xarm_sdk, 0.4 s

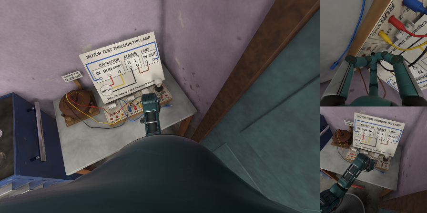R 545 110 71, 68 27 -68, 54 43 72, 0, tips 0 0 144, 10 6 151, -11 6 150. Camera 96 6 818, 49 4 -87, 8 -100 0
arm.set_servo_cartesian([544.6, 109.8, 70.6, 133.1, 8.6, 119.7])
arm.set_gripper_position(0)
arm.move_thumb(0.0, -0.5, 143.8)
arm.move_index(10.2, 5.9, 150.6)
arm.move_middle(-10.7, 6.1, 150.1)

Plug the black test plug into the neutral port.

arm.set_servo_cartesian([544.5, 109.3, 63.0, 133.0, 8.6, 119.6])
arm.set_gripper_position(47)
arm.move_thumb(0.0, 4.1, 140.8)
arm.move_index(-15.8, -8.1, 131.5)
arm.move_middle(14.4, -6.9, 132.0)
